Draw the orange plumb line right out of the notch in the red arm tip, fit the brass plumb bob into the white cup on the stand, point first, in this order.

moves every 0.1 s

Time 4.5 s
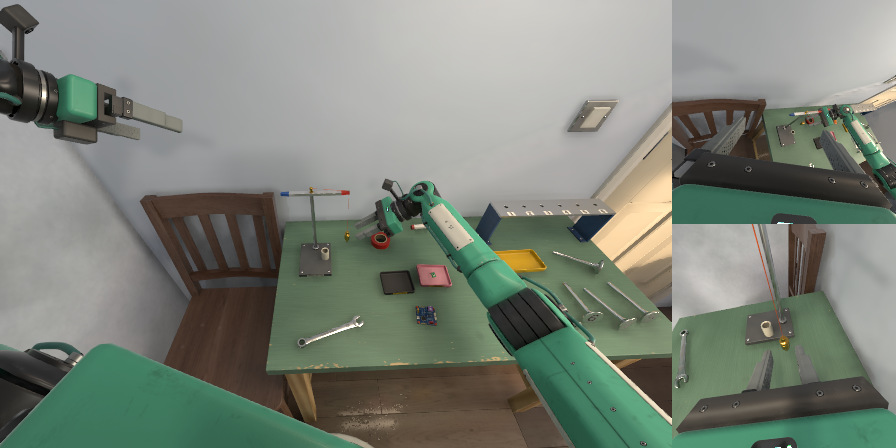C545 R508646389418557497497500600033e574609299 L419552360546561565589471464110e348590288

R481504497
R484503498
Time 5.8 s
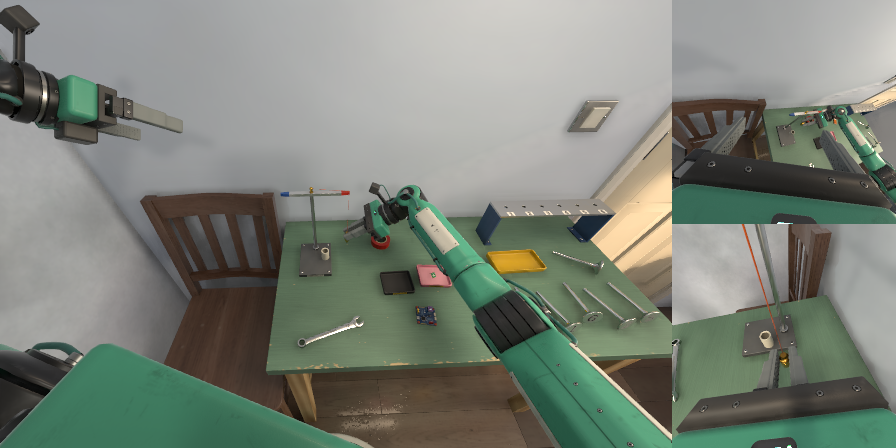C545 R501649388418557498498500600015e569611299 L419552360546561565589471464110e348590288

R515494499501501500500
R524490499501502500500
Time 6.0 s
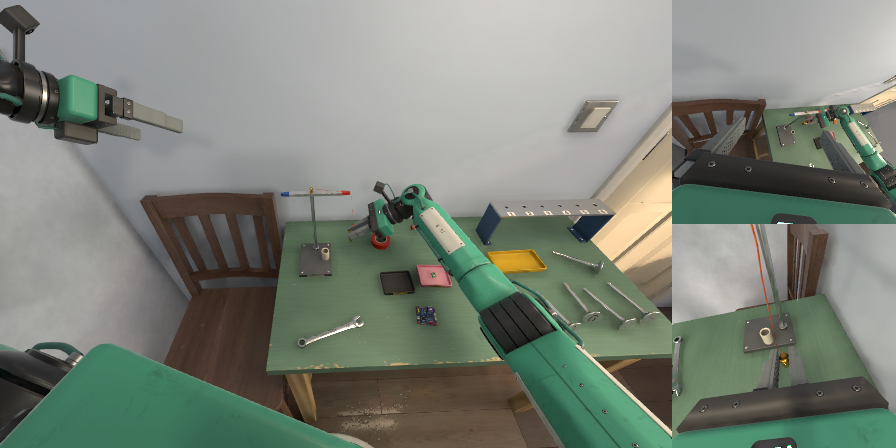C545 R505647388418557499499500600015e572611299 L419552360546561565589471464110e348590288

R531488499500502500500
R535483500500502500500
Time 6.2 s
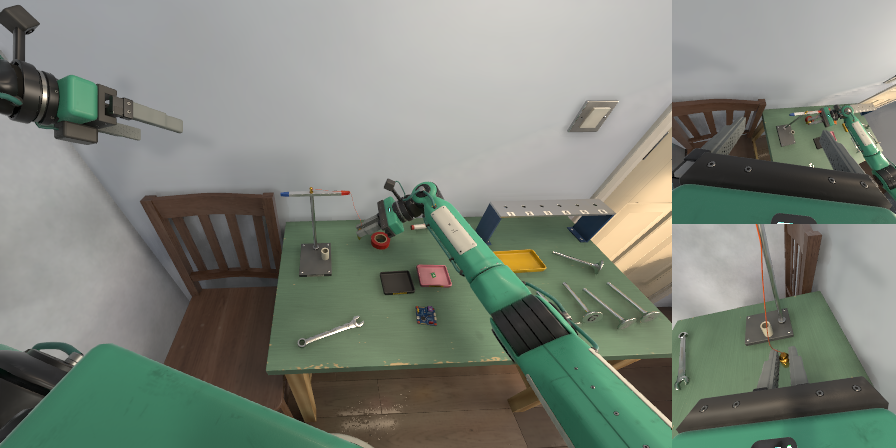C545 R512645389418558501500500600015e576611298 L419552360546561565589471464110e348590288

R535479500500503500500
R533475500500503500500
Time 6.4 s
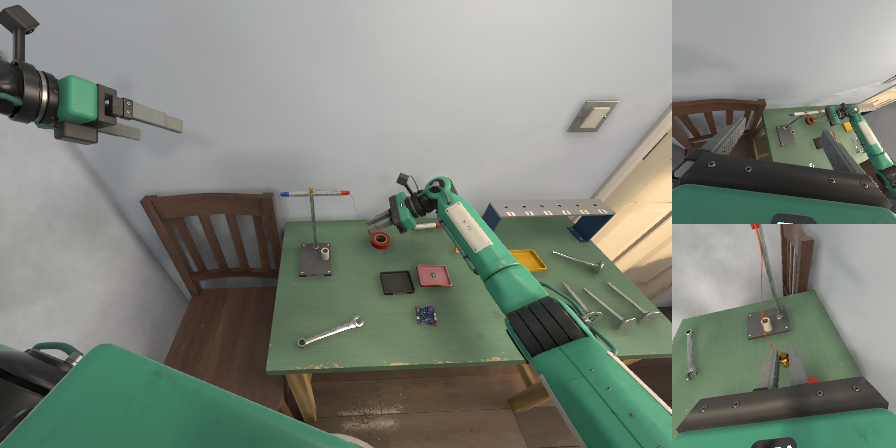C545 R518641389418558502502500600015e582610296 L419552360546561565589471464110e348590288

R530473500500503500500
R528469500500503500500
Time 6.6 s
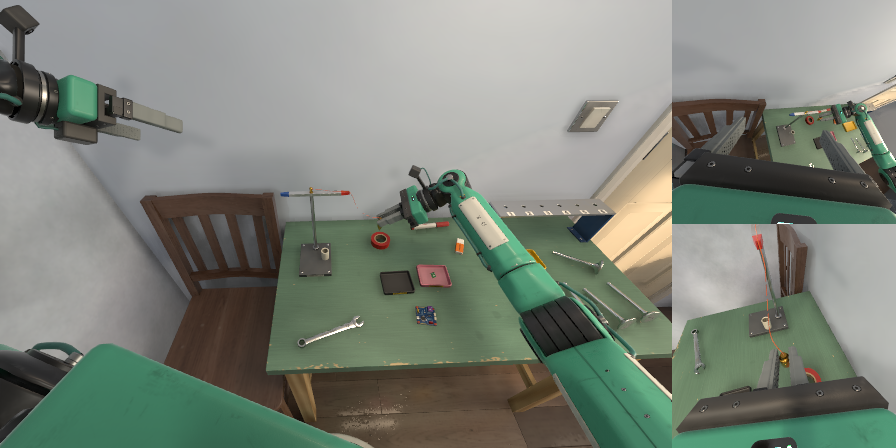C545 R526634389419558505505500600015e587609296 L419552360546561565589471464110e348590288

R524466499500503501500
R520462498500503501500
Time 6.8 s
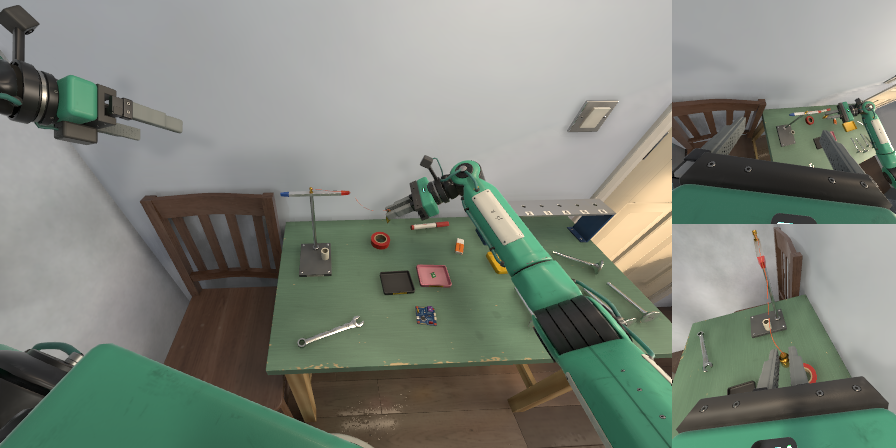C545 R531626389418558507508500600015e591607295 L419552360546561565589471464110e348591288

R516462496500504500500
R511461493500504500500
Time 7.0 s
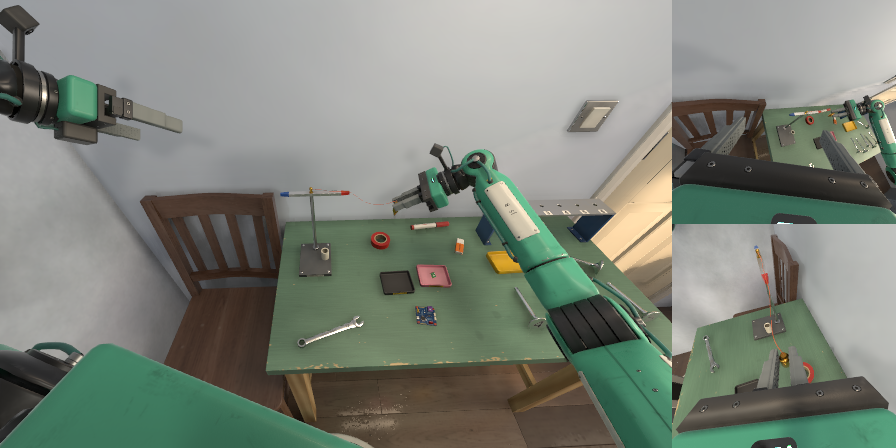C545 R534618389419558509511500599015e595604294 L419552360546561565589471464110e347591288

R507460491500503500500e510494498
R503460488500503500500e510495497
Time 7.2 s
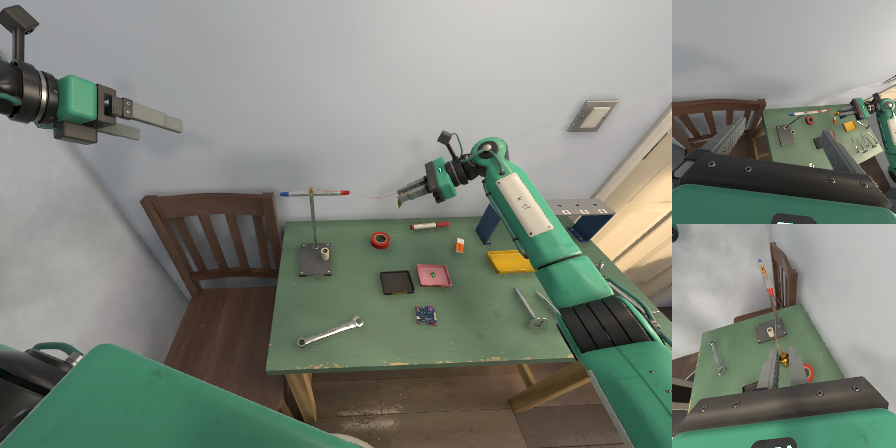C545 R535609387419558511514500599015e598603293 L419552360546561565589471464110e347590288

R499463484500503501500
R496465479500503501500
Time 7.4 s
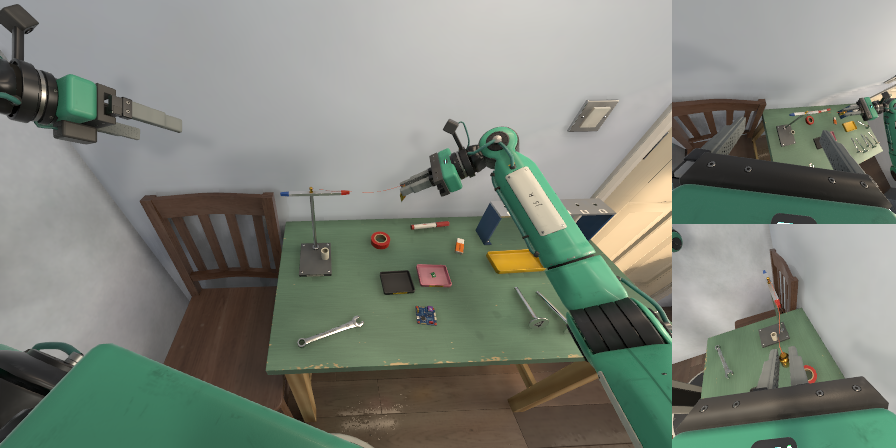C545 R535601383419558513516500599015e601602292 L419552360546561565589471464110e347590288

R494470475500503501500
R493479473500503500500
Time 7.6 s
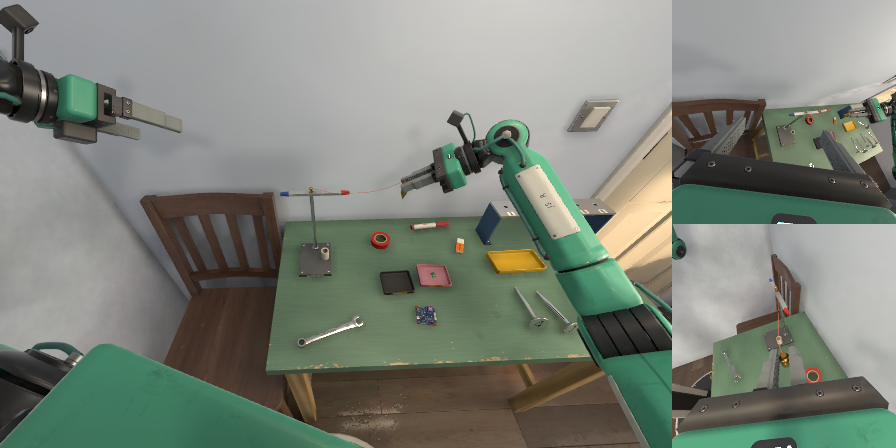C545 R533595378420558516519500598015e604602290 L419552360546561565589471464110e347590288

R493486474500502500500
R495491479500501501500
